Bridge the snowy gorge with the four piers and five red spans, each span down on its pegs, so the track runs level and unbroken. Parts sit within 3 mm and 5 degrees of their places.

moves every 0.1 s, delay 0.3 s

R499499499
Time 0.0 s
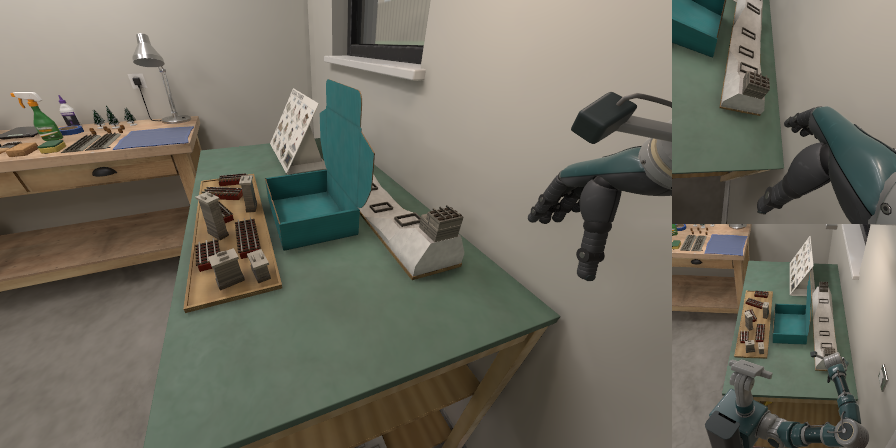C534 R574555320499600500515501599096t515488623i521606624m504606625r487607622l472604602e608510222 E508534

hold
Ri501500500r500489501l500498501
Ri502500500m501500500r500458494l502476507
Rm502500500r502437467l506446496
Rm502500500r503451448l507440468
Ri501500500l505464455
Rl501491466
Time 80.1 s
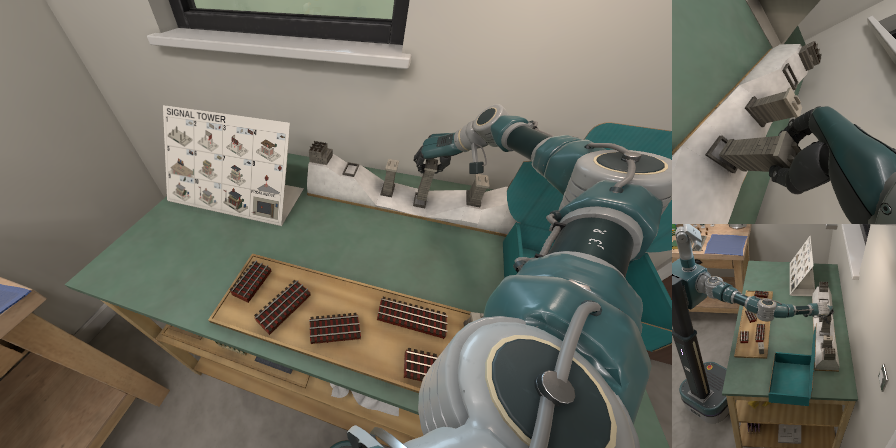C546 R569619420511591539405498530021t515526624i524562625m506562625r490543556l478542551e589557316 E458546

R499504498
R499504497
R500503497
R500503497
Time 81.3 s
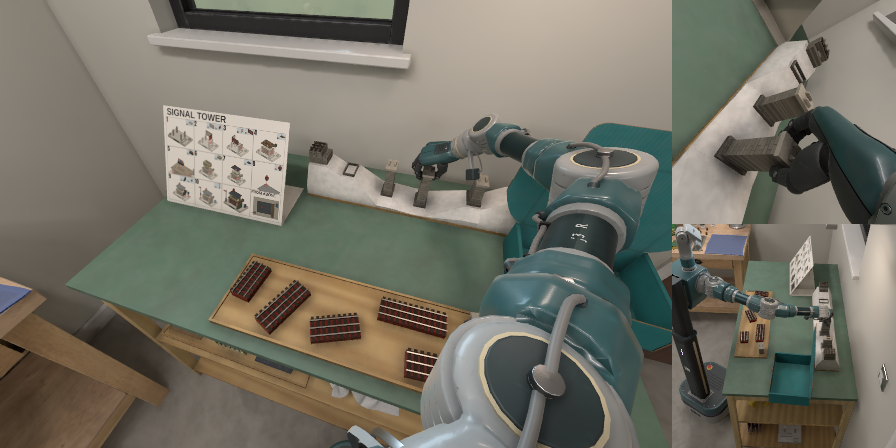C546 R570625420510593537405498531021t515526624i524562625m506562625r490543556l478542551e586558319 E458546

Rt500499500i500501500m500501500
hold
Rt500499500i499502500m500502500
Rt500498500i500502500m500502500
Rt500495500i500506500m500506500r500500501l500500501
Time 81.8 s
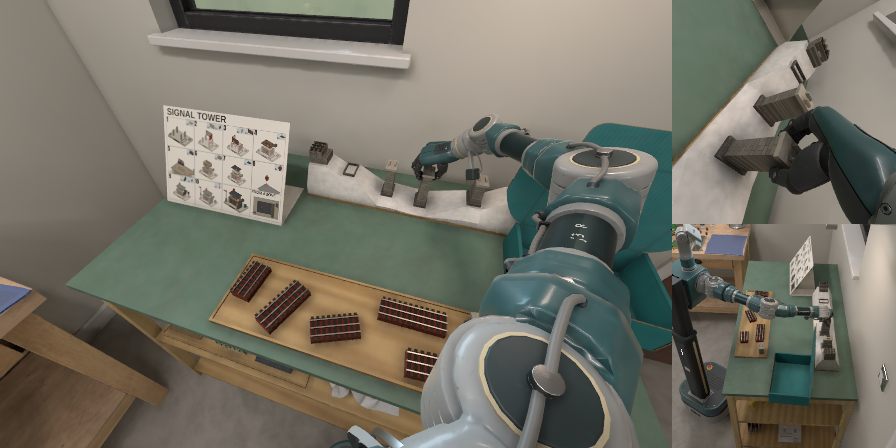C546 R570625420510593536405498531024t515524625i524563626m507564625r490543556l478542551e586558319 E458546

Rt500491500i500512500m500511500r500497503
Rt500491500i500513500m500513500r500497504l501498505
Rt500495500r500499506l500499503
Rr500500505l501498504
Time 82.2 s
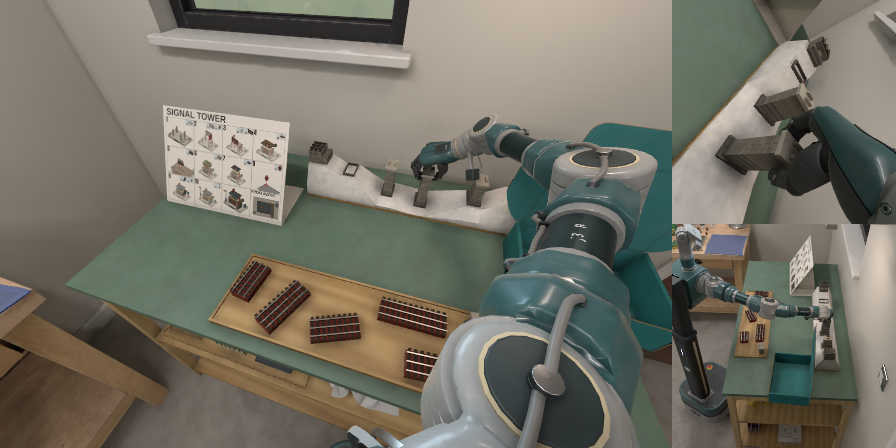C546 R570626420510593536405499531033t515521625i524568626m507569625r490543557l478542552e586558319 E458546

Rr500499503l501498503
Rr500500502l501499503
Rr500500502
hold
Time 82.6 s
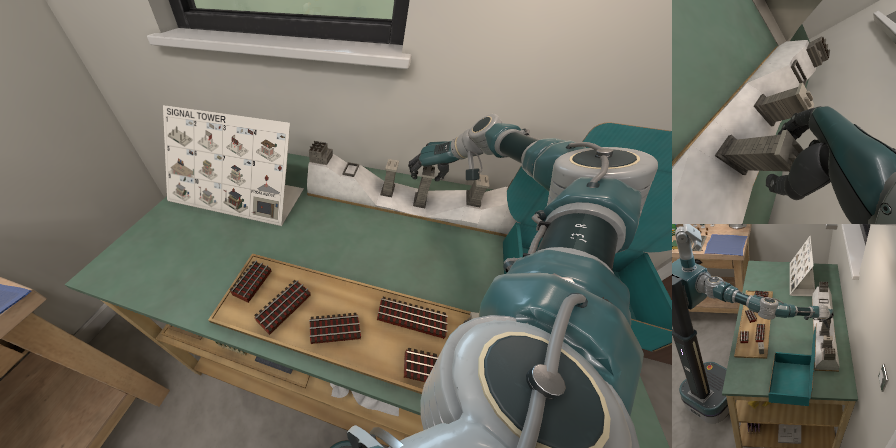C546 R569626420510593536405499531050t514514625i524579626m507580625r490540563l479539556e586558319 E458546

Rr500500501l500500501
hold
R499497497t500498500i500502500m500502500
R499488497t500492500i500508500m500507500
R499477497t500487500i500513500m500512500
R500467491499500500500t501484500i500516500m500516500
R501462482498500501500t501488500i500512500m500512500
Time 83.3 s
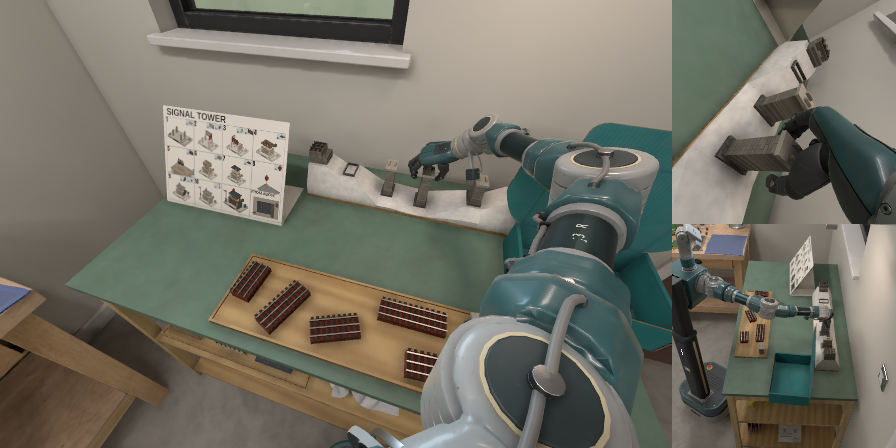C546 R569625420510593536405499530053t515513625i524581626m507581625r490540566l479539559e586558319 E458546

R503469467495498502500e518502479
R504482454491497503500e521504475
R504491448489497503500e520506473
R503495447488497503500
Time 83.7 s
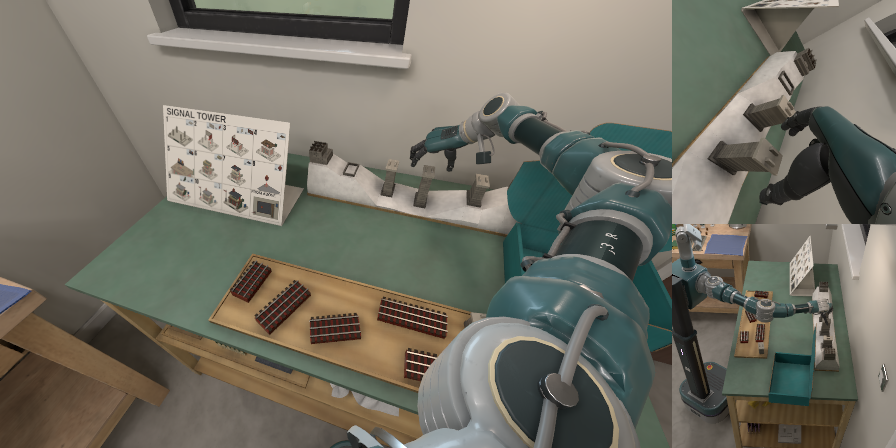C546 R570611415509593534405498530088t515495625i524599626m507598626r490540566l479539559e591556314 E458546

R503498447489497503500
R503499447489497503500
R504501446489496503500
R504503447489496502500
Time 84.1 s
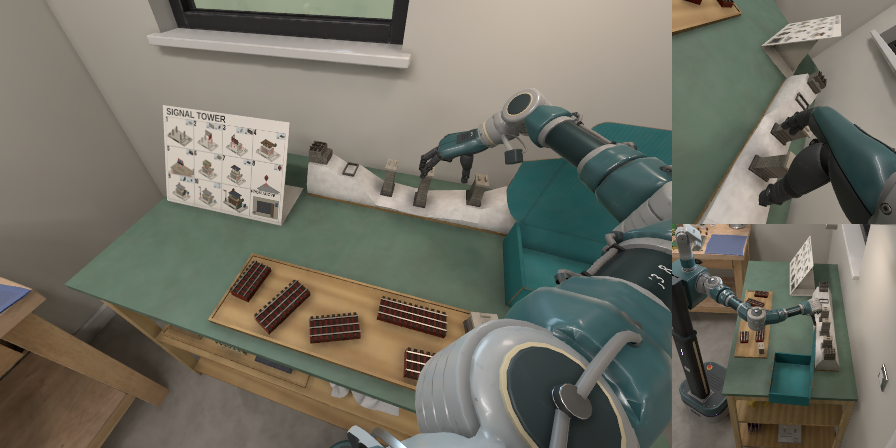C546 R571607394504598520404499526090t515495625i524599626m507599626r490540566l479539559e601558301 E458546

R505507447489497502500
R506510448489497502500
R506512449489497503500
R505512449489497502500
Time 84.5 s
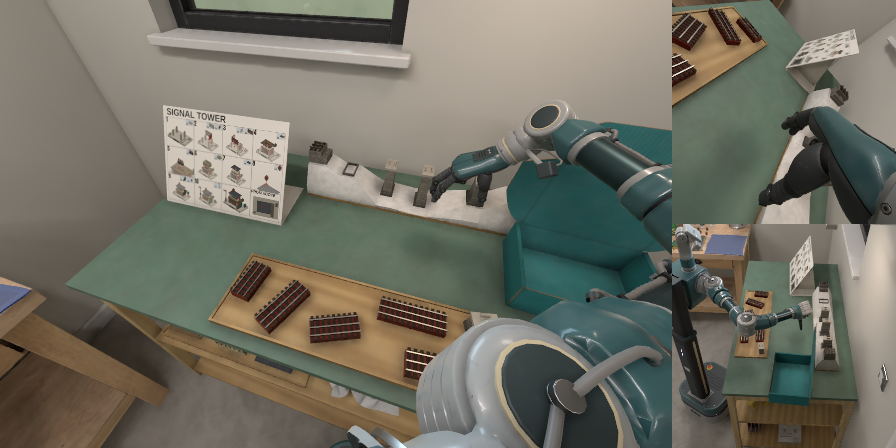C546 R573608371501600505402499522090t515495625i524599626m507599626r490540566l479539559e607559287 E458546

R504512449489497502500
R503512449489497502500e504501472
R503512450489497501500e503501472
R503513451490497501500
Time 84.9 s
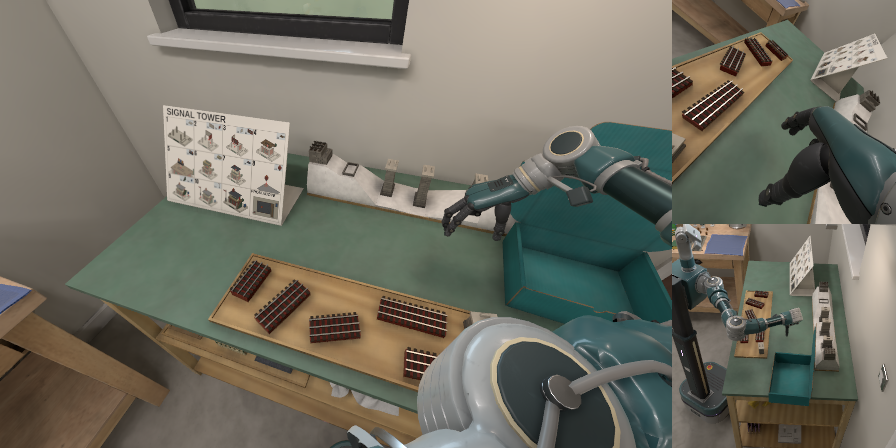C546 R576613348498599489402499518090t515495625i524599626m507599626r490540566l479539559e611558273 E458546

R503516453490497501500
R503518457491498501500
R502518469493498501500
R500516481
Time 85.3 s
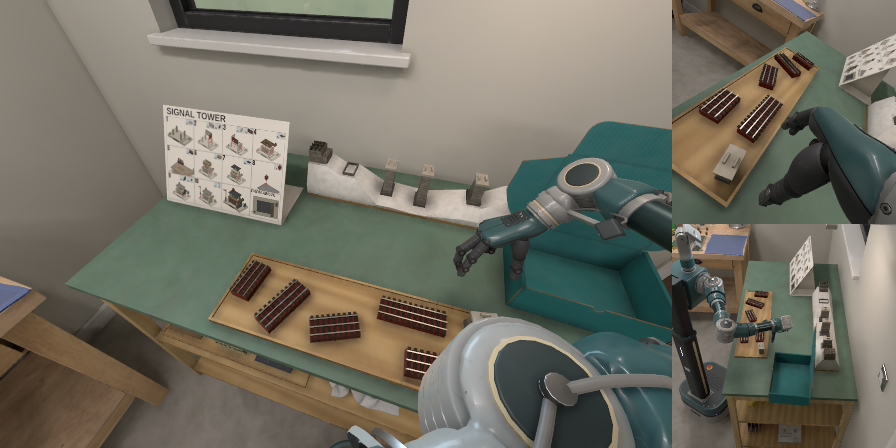C546 R578619326496597474401500514090t515495625i524599626m507599626r490540566l479539559e613558260 E458546

R499511492498500500500
hold
hold
hold
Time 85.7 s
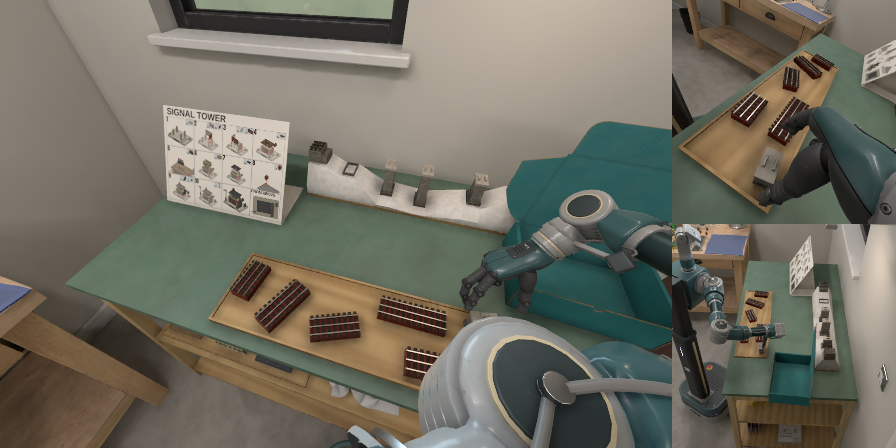C546 R579626313496594466401499511090t515495625i524599626m507599626r490540566l479539559e613557253 E458546

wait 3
R498500502
hold
hold
R499500500
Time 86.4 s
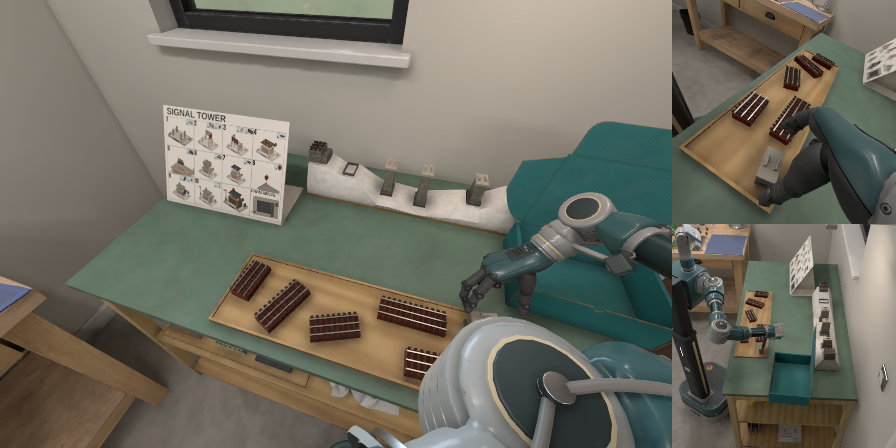C546 R579626313496594466401500512090t515495625i524599626m507599626r490540566l479539559e613558253 E458546

hold
R499501500t500501500i500499500m500498500
R497507499t500503500i500496500m500495500
R496513498
R495520497t500503500i500497500m500495500
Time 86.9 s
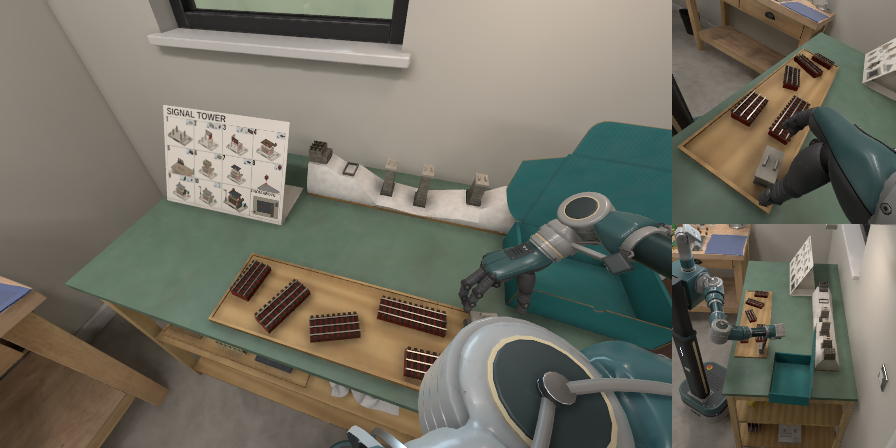C546 R579626314496594466401500512089t515495625i524599626m507599626r490540566l479539559e613558254 E458546

R496525497t500503500i500497500m500495500
R497527498m500495500
R498525500t499502500i500497500m500495500
R498520500t499502500i500497500m500495500
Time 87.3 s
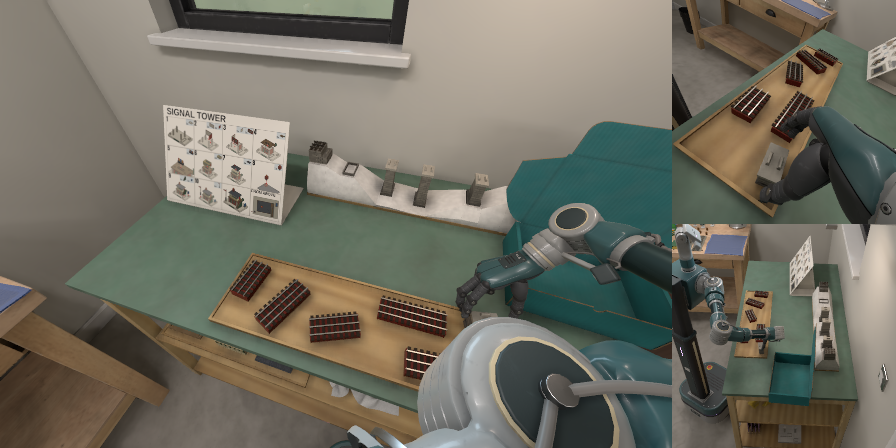C546 R578633313496594466401500512080t515499625i524595626m507593625r490540566l479539559e613559255 E458546

R498514500m500495500
R498507500t500502500i500497500m500495500
R499502500m500495500
Ri500497500m500495500
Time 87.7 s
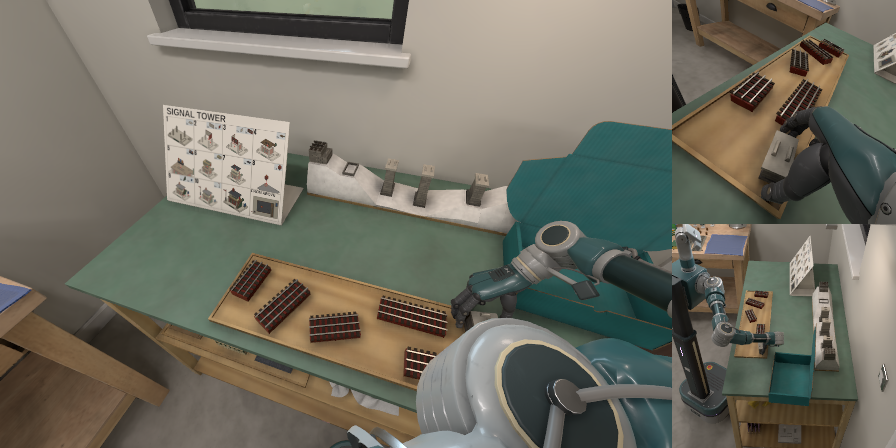C546 R577643312496594466401500512072t515501625i524591626m507586626r490540566l479539559e612563257 E458546

Rt500502500i500497500m500495500
Rm500495500
Ri500497500m500494500
Rt500501500i500497500m500494500
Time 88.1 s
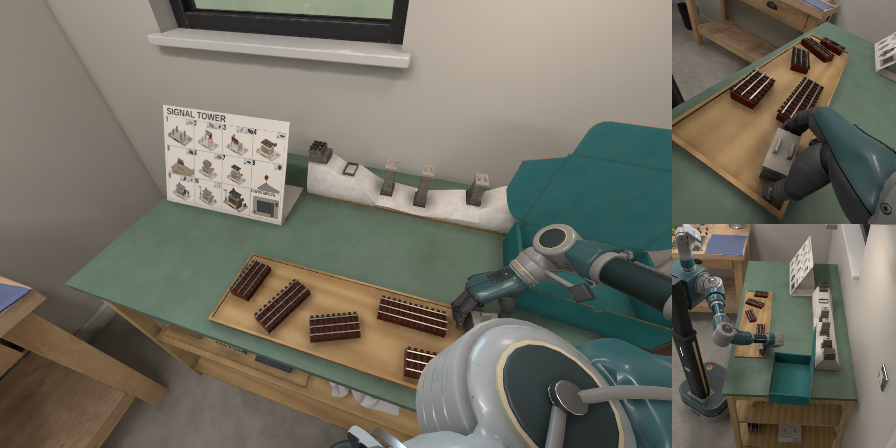C546 R577645312496594466401500512066t515503625i524588626m507580626r490540566l479539559e612564258 E458546

Ri500497500m500494500
Rt500498500i500496500m500499500
Rt500497499
Ri500496499
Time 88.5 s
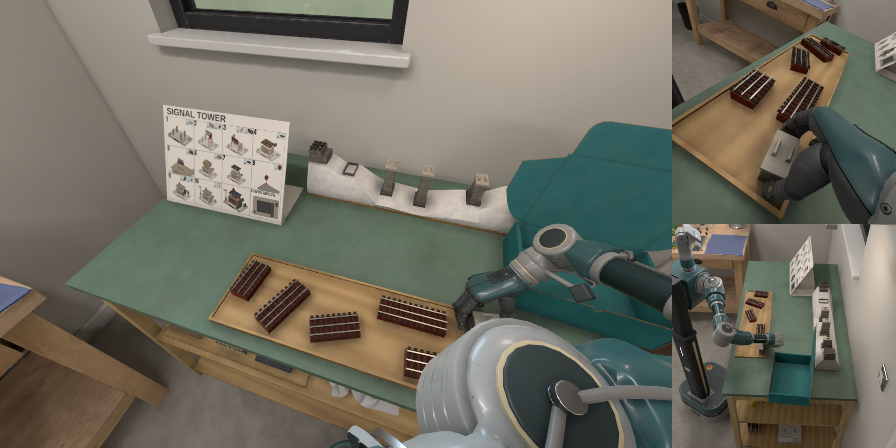C546 R577645312496594466401500512059t515504625i524584626m507573626r490540566l479539559e612564258 E458546

Rt500498500i500495500
Ri500495500
Ri500495500
Ri500494500
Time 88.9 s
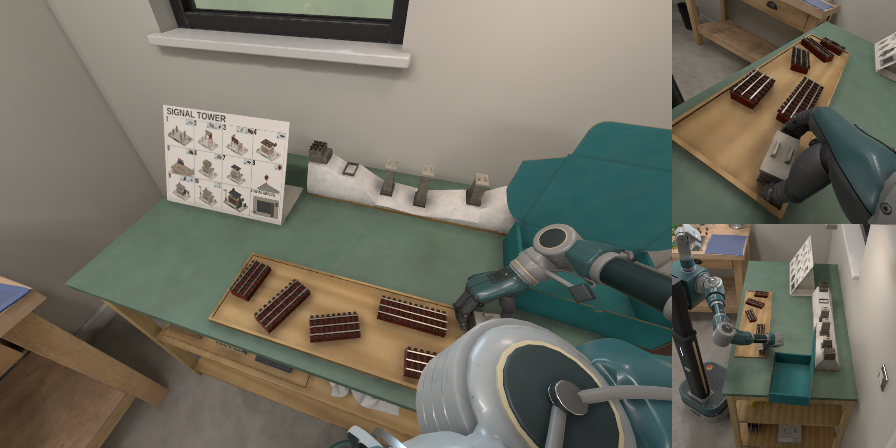C546 R577645312496594466401500512059t515502624i524579625m507573626r490540566l479539559e612564258 E458546

Rt500499500i500495500
Ri500495500
Rt500499500i500494500
Rt500499500i500494500
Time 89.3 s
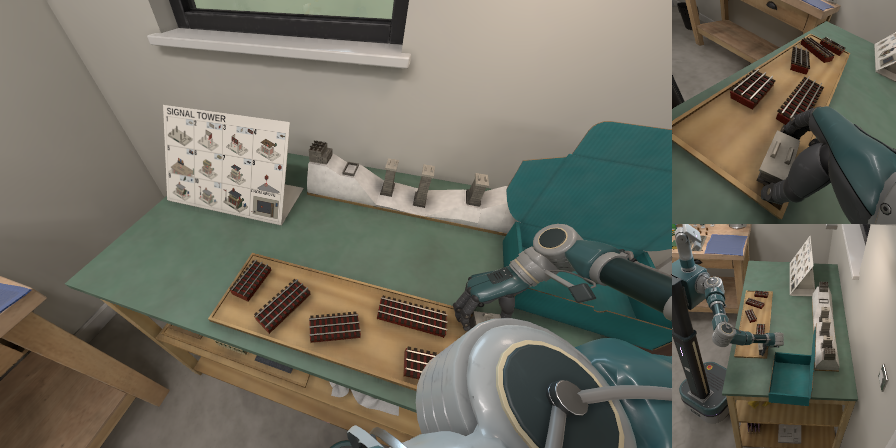C546 R577645312496594466401500512057t515501625i524572626m507573626r490540566l479539559e612564258 E458546

Ri500499500m500499500
Rt501508501i500497499m500495499r500500499
Rt501517501i499494498m499492498r500500497l500501498
Rt501521500i499490497m499491497l501500497
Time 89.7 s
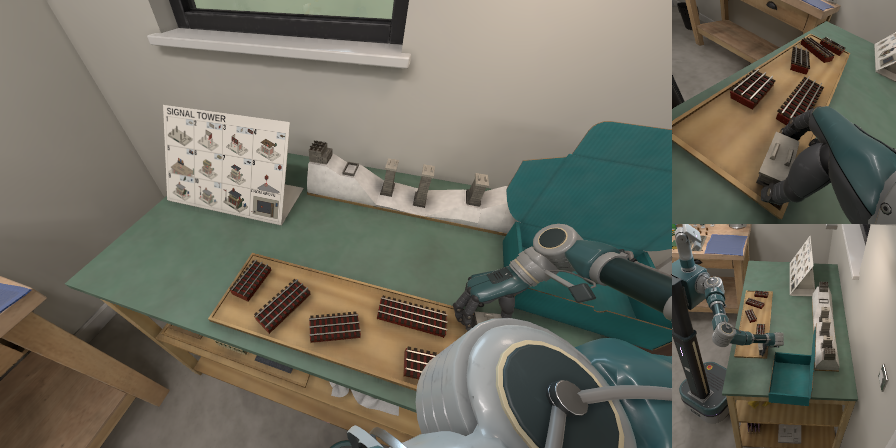C546 R577645312496594466401500512056t515499625i524567626m507573626r490540566l479539559e612564258 E458546

Rr500500497l501501497
Ri498488497m500490497r500500497l501501497
Rr500500497
R499498500t501518500r500500497l500500498
